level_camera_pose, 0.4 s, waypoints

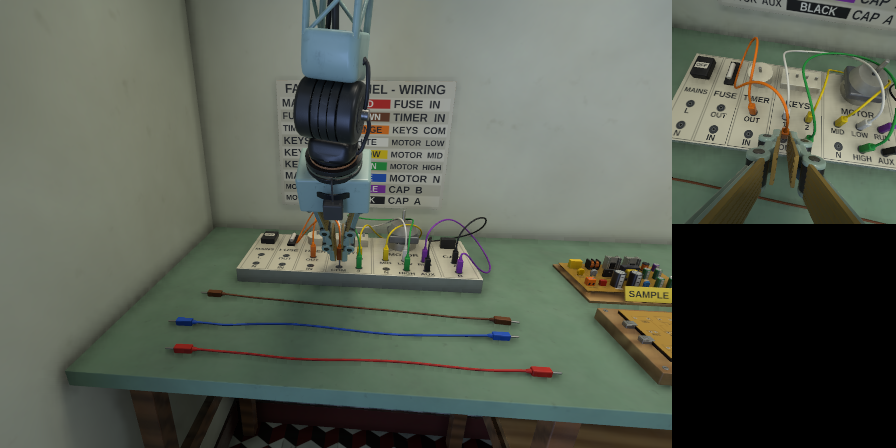R 9 329 695, 4 87 50, 100 0 -8, 11. Base. Camera 416, 0 36 93, 100 -1 0
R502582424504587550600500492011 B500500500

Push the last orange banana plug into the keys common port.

R502585424504587550600500492000
